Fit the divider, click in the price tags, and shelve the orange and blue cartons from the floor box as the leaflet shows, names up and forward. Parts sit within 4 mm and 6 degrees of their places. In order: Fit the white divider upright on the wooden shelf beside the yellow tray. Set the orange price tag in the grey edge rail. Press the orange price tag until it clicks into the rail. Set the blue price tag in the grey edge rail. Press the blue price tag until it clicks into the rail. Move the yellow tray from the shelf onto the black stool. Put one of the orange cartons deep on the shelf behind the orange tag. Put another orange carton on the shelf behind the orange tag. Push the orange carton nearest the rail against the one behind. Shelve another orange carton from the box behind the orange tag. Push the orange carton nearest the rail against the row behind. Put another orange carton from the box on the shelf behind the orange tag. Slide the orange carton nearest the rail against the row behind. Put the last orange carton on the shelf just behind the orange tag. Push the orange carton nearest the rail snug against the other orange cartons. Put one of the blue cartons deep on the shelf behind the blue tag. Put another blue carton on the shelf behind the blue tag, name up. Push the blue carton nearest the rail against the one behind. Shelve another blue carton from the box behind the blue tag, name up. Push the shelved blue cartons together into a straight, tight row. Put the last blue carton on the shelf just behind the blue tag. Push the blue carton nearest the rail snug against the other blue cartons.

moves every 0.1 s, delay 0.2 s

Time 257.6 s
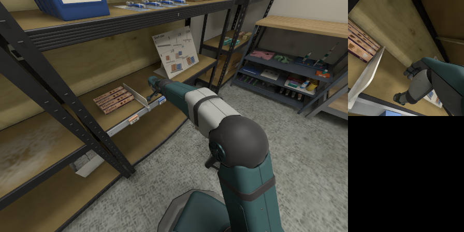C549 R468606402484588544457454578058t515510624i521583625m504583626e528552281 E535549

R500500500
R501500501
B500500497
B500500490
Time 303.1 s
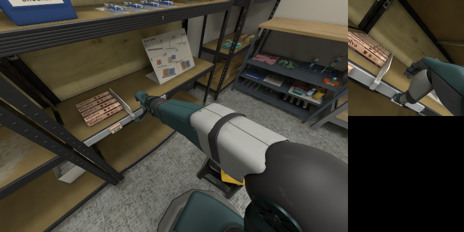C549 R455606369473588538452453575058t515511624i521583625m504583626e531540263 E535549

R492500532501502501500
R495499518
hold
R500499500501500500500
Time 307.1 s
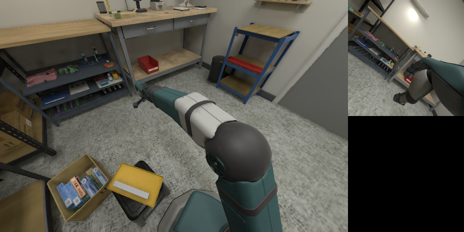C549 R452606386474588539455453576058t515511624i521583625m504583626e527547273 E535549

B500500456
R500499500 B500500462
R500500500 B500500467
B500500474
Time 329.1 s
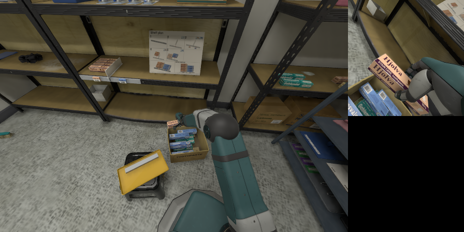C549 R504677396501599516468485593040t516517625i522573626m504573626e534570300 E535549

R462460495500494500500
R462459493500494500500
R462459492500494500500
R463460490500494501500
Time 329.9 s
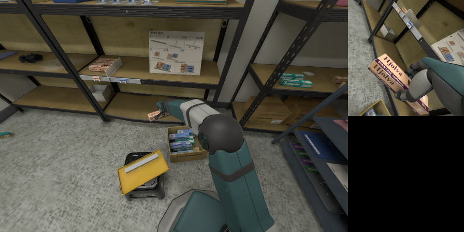C549 R474646389498599516452485587040t516517625i522573626m504573626e526557287 E535549

R464460484500494501500
R465461484500494500500
R465461484500494500500
R464461483500494500500
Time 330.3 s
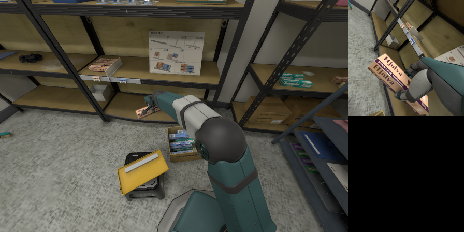C549 R459629383496599516445484582040t516517625i522573626m504573626e523554281 E535549

R464461483500494501500
R464461483500494501500
R465461484500494500500
R465461484500494500500
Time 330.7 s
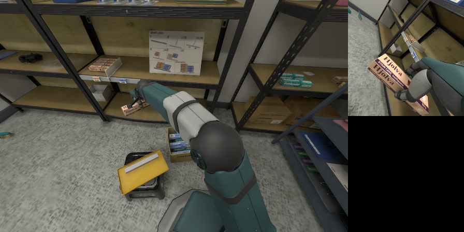C549 R444612376494599516438484577040t516517625i522573626m504573626e519553277 E535549

R466462484500495501500
R470467485500496501500
R477475489500496500500
R486486493
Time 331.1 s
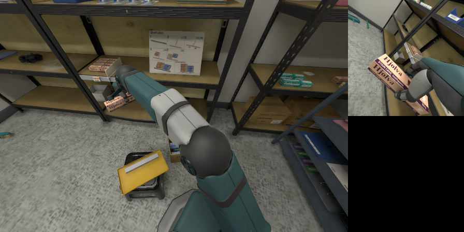C549 R430597370493599515432484572040t516517625i522573626m504573626e514556276 E535549

R495495498
R499498499
hold
hold
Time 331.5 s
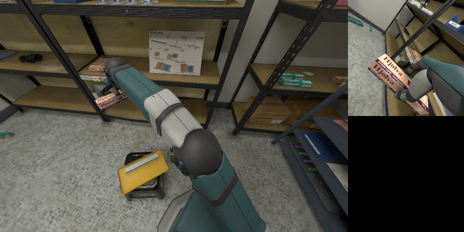C549 R427593368493599515431484570040t516517625i522573626m504573626e511557277 E535549

hold
B499500499
B495500495
B490500488
B484500481
B479500475
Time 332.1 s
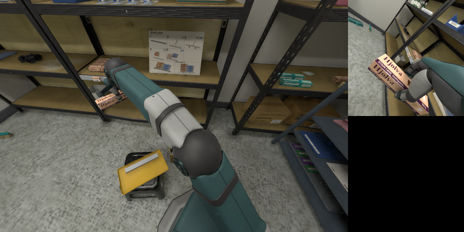C549 R427593368493599515431484570040t516517625i522573626m504573626e511557276 E535549

R501499500 B473501470
B468501464
B463501459
B459502454
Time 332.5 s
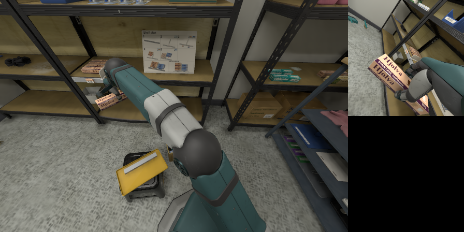C549 R427594369493599515431484570040t516517625i522573626m504573626e511557277 E535549

R501499500 B455502447
B450503443
B446503439
R501499500 B443504435
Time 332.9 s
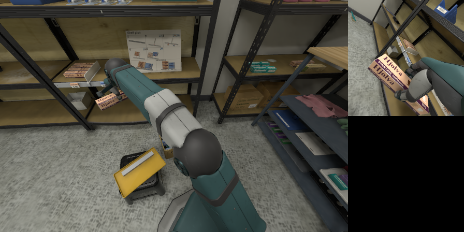C549 R427594369493599515431484570040t516517625i522573626m504573626e511557275 E535549

B439504432
B436504429
R500498500 B433505426
B431505421
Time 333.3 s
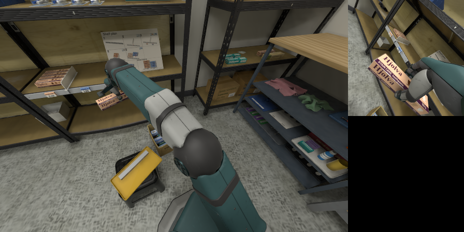C549 R427594369493599515431484570040t516517625i522573626m504573626e511557275 E535549

B429506420
B428506419
B426506418
B426506418
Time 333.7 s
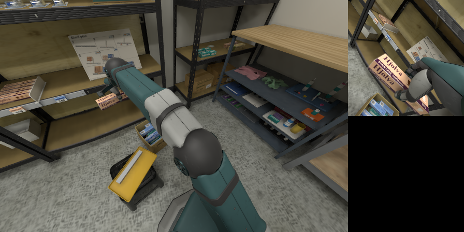C549 R427593369493599515431484570040t516517625i522573626m504573626e511557275 E535549

B425506415
B425506415
B426506417
B426506417
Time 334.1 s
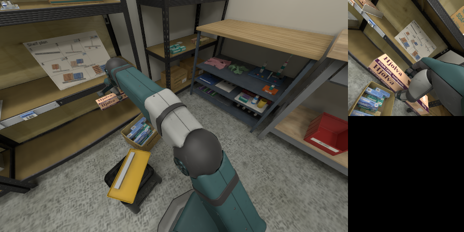C549 R427593369493599515431484570040t516517625i522573626m504573626e511557275 E535549

B428506419
B429506421
B431506423
B433506426
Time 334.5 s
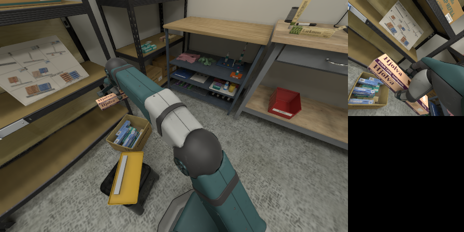C549 R427593369493599515431484570040t516517625i522573626m504573626e511557275 E535549

B437505430
B440505434
B443505438
B446504442
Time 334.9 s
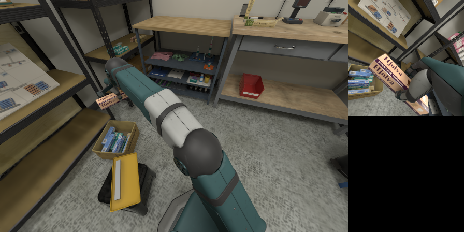C549 R427593369493599515431484570040t516517625i522573626m504573626e511557275 E535549

R500499499 B450503449
B455503454
R500499500 B460503458
B464502464
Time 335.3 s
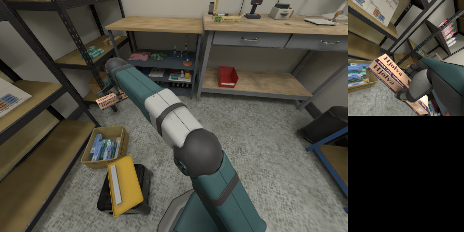C549 R427593369493599515431484570040t516517625i522573626m504573626e512557277 E535549

B469502472
R499499499t500514498i499492498m501495499 B474501477
B479501483
R499499498 B484501489
